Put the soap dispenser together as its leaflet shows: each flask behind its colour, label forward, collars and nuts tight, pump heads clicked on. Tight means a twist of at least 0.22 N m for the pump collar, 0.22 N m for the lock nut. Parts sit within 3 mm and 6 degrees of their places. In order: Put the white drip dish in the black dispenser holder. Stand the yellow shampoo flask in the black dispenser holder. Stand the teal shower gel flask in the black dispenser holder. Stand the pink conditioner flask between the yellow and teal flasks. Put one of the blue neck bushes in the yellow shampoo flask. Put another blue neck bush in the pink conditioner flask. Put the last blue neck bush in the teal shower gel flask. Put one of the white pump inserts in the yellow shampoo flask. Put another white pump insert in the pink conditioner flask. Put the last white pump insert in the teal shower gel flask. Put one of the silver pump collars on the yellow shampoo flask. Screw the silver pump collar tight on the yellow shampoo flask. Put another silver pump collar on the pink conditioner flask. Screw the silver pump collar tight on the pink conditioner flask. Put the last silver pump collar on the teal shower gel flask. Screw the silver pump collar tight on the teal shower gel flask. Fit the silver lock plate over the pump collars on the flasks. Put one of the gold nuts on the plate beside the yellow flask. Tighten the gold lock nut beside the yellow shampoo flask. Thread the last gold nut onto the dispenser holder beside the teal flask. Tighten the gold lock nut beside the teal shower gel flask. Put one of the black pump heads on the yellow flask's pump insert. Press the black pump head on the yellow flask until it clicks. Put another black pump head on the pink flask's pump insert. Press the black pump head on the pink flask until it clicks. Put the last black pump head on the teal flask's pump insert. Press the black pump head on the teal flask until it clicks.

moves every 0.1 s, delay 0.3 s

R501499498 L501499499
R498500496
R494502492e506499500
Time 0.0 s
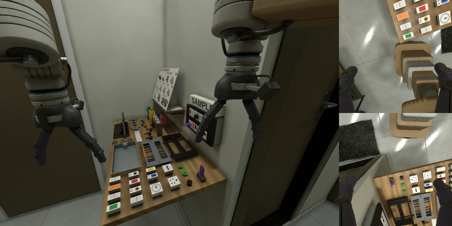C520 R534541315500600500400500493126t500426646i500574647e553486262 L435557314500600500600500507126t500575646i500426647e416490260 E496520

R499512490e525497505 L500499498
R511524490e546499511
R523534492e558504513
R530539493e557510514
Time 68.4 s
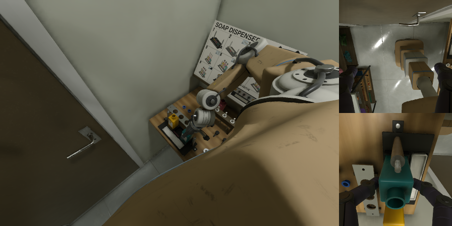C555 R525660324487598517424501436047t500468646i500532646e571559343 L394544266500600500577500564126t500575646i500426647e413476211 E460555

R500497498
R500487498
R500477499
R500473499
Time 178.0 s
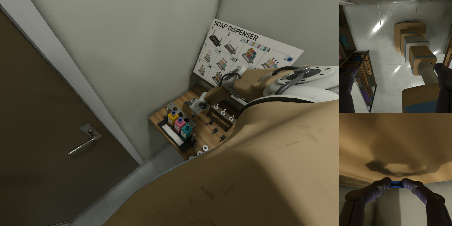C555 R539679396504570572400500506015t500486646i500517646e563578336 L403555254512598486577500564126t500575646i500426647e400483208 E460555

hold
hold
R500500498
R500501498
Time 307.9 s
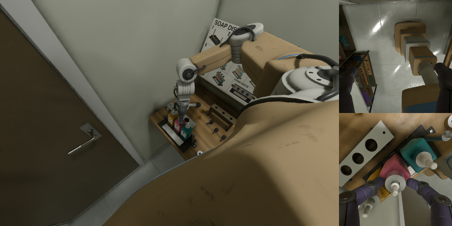C555 R514648341500600500514500401037t500473646i500526646e559549348 L403556254512598486577500564126t500575646i500426647e400483208 E460555

R500498498500500500500
Rt500504500i500496500
hold
Rt500504500i500496500
Rt500505500i500496500
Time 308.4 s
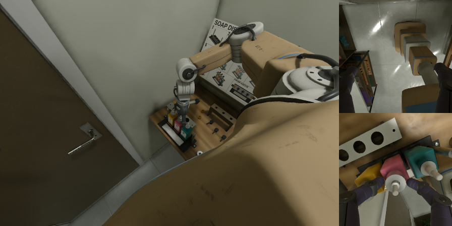C555 R514648341500600499524499403037t500473646i500527646e559549348 L403556254512598486577500564126t500575646i500426647e400483208 E460555

Rt500502499i500497499
Rt500506498i500490497
Rt500510496i500483494
Rt500512496i500482494
R500499499500504500500t500512496
R500499498500525500500
R501498498501547500500
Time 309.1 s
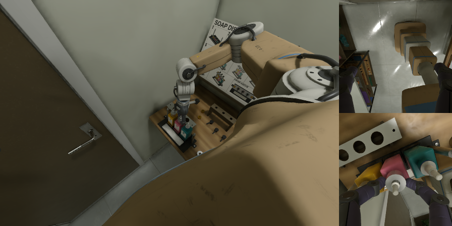C555 R514648341500600499524499403028t500478646i500522646e559549348 L403556254512598486577500564126t500575646i500426647e400483208 E460555

R501498498501556500500e500504499
R501499499500559500500
R500499499500560500500
R500499499500560500500
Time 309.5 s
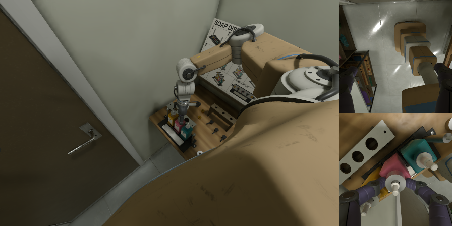C555 R514648341500600500487500401028t500478645i500522646e560550347 L403556254512598486577500564126t500575646i500426647e400483208 E460555

R500499498500558500500e498502500
R500499498500559500500
R500498498500560500500
R501499499500555500500
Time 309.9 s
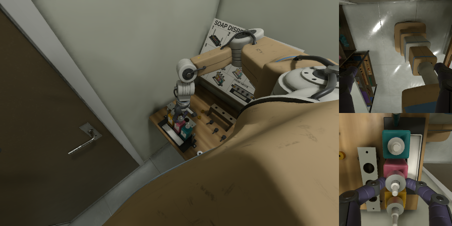C555 R514648341500600500410500457028t500478645i500522646e561553347 L403556254512598486577500564126t500575646i500426647e400483208 E460555

R500499499500534500500
hold
hold
R500498498500500500500
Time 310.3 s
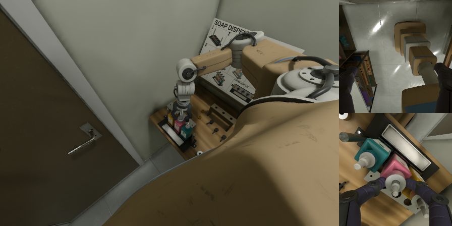C555 R514648341500600500405500530028t500478645i500522646e561554347 L403556254512598486577500564126t500575646i500426647e400483208 E460555

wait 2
R500499499500499500500t500509497i500487496
R500499499500494500500t500503499i500496499
R500498499500474500500t500499500i500501500
R500498499500453500500t500497500i500503500
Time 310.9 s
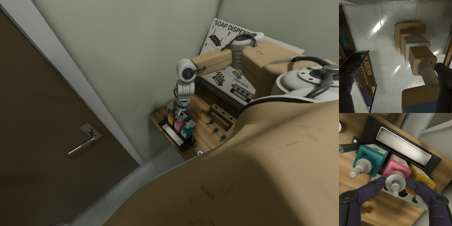C555 R514648341500600500409500541028t500478645i500522646e561554346 L403556254512598486577500564126t500575646i500426647e400483208 E460555

R500499498501444500500e495493502
R500499498501441500500
R500498499500441500500
R500498499500441500500t500499500i500501500
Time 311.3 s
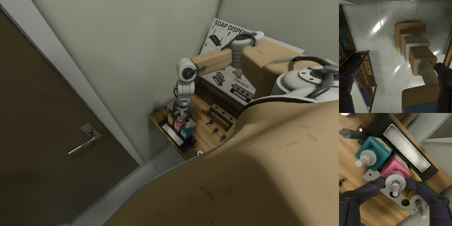C555 R514648341500600500400500493033t500475646i500525646e561553347 L403556254512598486577500564126t500575646i500426647e400483208 E460555

R500498499500441500500
R501499499500442500500t500499500
R500499499500441500500e495493502
R500498499500445500500i500501500
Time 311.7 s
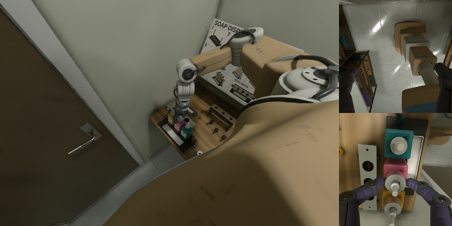C555 R514648341500600500442500419035t500474646i500525646e560551347 L403556254512598486577500564126t500575646i500426647e400483208 E460555

R500498498501464500500
hold
R500498498500498500500
hold
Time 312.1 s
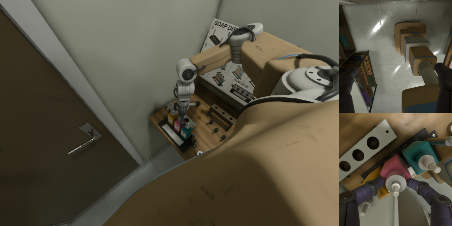C555 R514648341500600500513500401036t500473646i500526646e559549348 L403556254512598486577500564126t500575646i500426647e400483208 E460555

R500499499
Rt500504500i500496500
hold
hold
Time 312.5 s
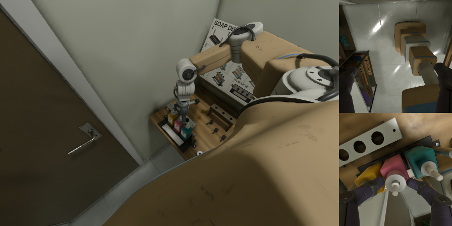C555 R514648341500600500524500403037t500473646i500526646e559549348 L403556254512598486577500564126t500575646i500426647e400483208 E460555

Rt500504500i500499500
Rt500503499i500495499
Rt500507498i500488497
R500498499500504500500t500511496i500482494
R501498499500525500500
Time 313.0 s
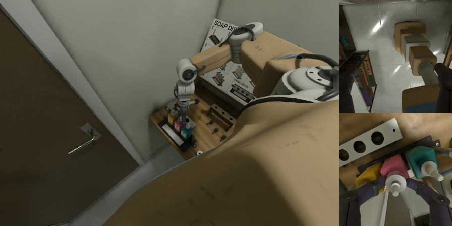C555 R514648341500600500524500403031t500477646i500524646e559549348 L403556254512598486577500564126t500575646i500426647e400483208 E460555

R501498499500547500500t500512496i500483494
R500499498501558500500
R500499498501559500500e499502500
R500498499500560500500
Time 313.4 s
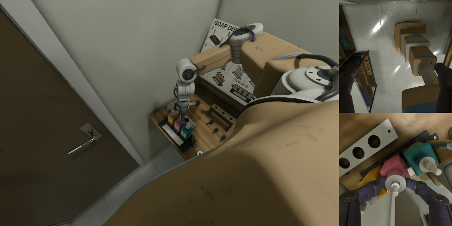C555 R515648341500600500498500400028t500478645i500522646e559550348 L403556254512598486577500564126t500575646i500426647e400483208 E460555

R500498499500559500500
R500499499500560500500
R501499498500560500500
R500498498500560500500
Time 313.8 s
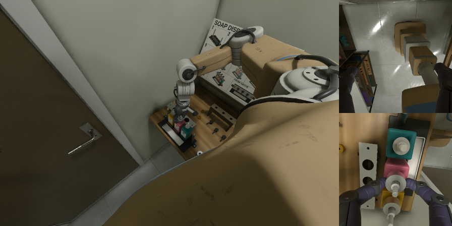C555 R514648341500600500422500438028t500478645i500522646e560551347 L403556254512598486577500564126t500575646i500426647e400483208 E460555

R500498499500556500500
R500499499500535500500
R500499499500513500500e497498501
R500498498
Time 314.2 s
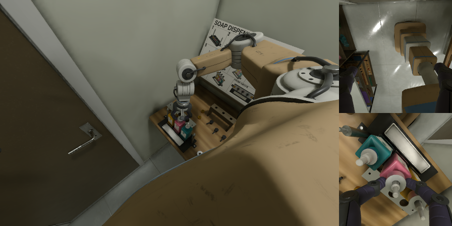C555 R514648341500600500405500531028t500478645i500522646e561555346 L403556254512598486577500564126t500575646i500426647e400483208 E460555

hold
hold
R500498499500499500500t500508498i500489497
R500498499500494500500t500502499i500497499
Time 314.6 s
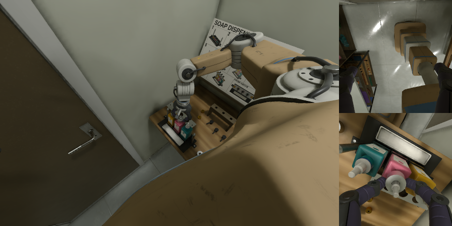C555 R514648341500600500409500541028t500478645i500522646e561554346 L403556254512598486577500564126t500575646i500426647e400483208 E460555

R500498499500474500500t500498500i500501500
R500498498500453500500t500497500i500503500
R500498498500442500500
R500498498500442500500
R500498498500442500500t500499500e495493502
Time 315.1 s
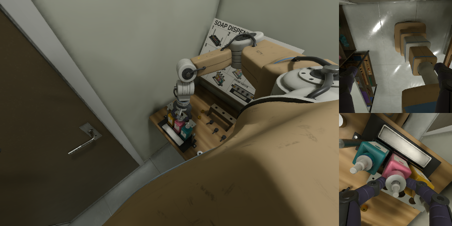C555 R514648341500600500403500526030t500477646i500523646e561554347 L403556254512598486577500564126t500575646i500426647e400483208 E460555

R500498498500440500500t500499500
R500498499500440500500t500499500i500501500
R501499498500441500500t500499500
R500498499500441501500
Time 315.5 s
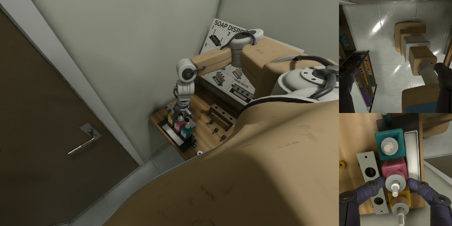C555 R514648341500600500418500443034t500475646i500525646e560552347 L403556254512598486577500564126t500575646i500426647e400483208 E460555

R500498499501446501500e496492502
R500498498501466500500
R500498498
R500499499500498500500
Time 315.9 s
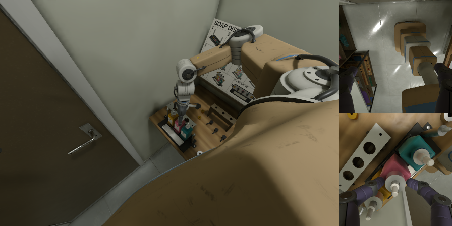C555 R514648341500600499503499400036t500473646i500526646e559549348 L403556254512598486577500564126t500575646i500426647e400483208 E460555

hold
hold
Rt500504500i500496500
hold
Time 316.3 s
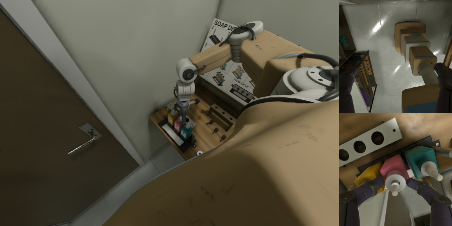C555 R514648341500600500524500403036t500473646i500526646e559549348 L403556254512598486577500564126t500575646i500426647e400483208 E460555

R500498498t500504500i500496500
Rt500504500i500501500
Rt500503499i500496499
Rt500507498i500489497
Rt500510496i500481494
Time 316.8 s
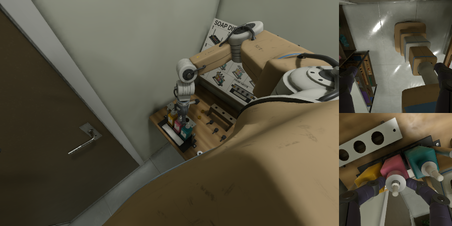C555 R514648341500600500524500403031t500476646i500524646e559549348 L403556254512598486577500564126t500575646i500426647e400483208 E460555

hold
R500498498500504500500t500512496i500482494
R501498498500525500500
R501499499500547500500
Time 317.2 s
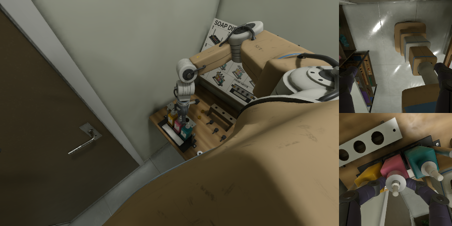C555 R514648341500600500524500403028t500478646i500522646e559549348 L403556254512598486577500564126t500575646i500426647e400483208 E460555

R501499499500557500500
R500498499500559500500
R500498498500559499500
R500499498500560500500e498504499
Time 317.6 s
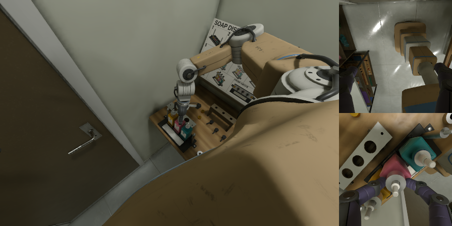C555 R514648341500600500466500406028t500478645i500522646e560551347 L403556254512598486577500564126t500575646i500426647e400483208 E460555

R500499498500560500500
R500498499500561500500
R500499499500560500500
R500499499500556500500
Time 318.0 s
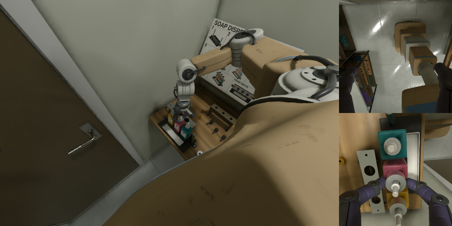C555 R514648341500600500406500467028t500478645i500522646e561553347 L403556254512598486577500564126t500575646i500426647e400483208 E460555

R500498498500535500500
R501498498500512500500
hold
R500498498500500500500
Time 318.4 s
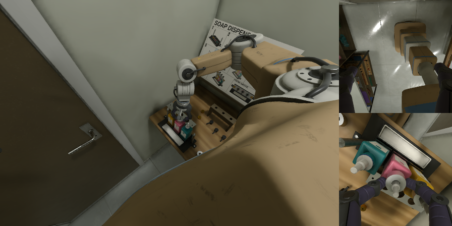C555 R514649341500600500407500537028t500478645i500522646e561555346 L403556254512598486577500564126t500575646i500426647e400483208 E460555

hold
hold
R500498499500499500500t500509498i500486496
R500498499500494500500t500503499i500495499e496495502
R500499499500474500500t500499500i500501500
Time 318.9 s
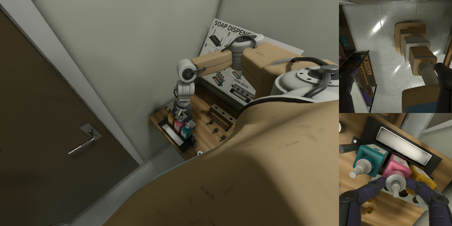C555 R515648341500600500409500541028t500478645i500522646e562556346 L403556254512598486577500564126t500575646i500426647e400483208 E460555

R500499499500453500500t500497500i500503500
R500499498501443500500i500503500
R500498498501441500500
R500498499500440500500
